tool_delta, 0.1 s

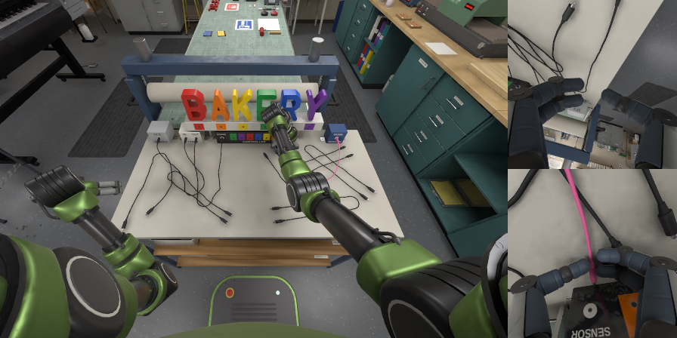R 143 713 604, -1 100 6, -99 -1 11, 6, tips 0 -11 125, 12 14 127, -12 11 128. L -487 586 318, 12 87 49, -98 19 -10, 21, tips 0 20 130, 12 -18 131, -12 -18 131. Base. Head 0 55. Camera 717, 0 82 57, 100 0 0

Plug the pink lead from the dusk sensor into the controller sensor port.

R502499505501500500495t500502500i500497500m500497500 L500500500500500500499t500500500i500500500m500499500 B500500500
